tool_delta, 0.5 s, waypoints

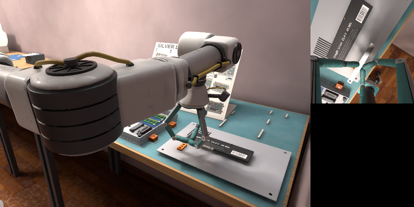R 98 380 557, 0 100 0, -60 0 -80, 7, tips 0 -15 167, 4 5 165, -6 5 165. Base. Camera 418, 0 39 92, 100 1 0

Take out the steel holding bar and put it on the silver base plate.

R558505540500501501493t500507496i496495497m503497498 B500500500
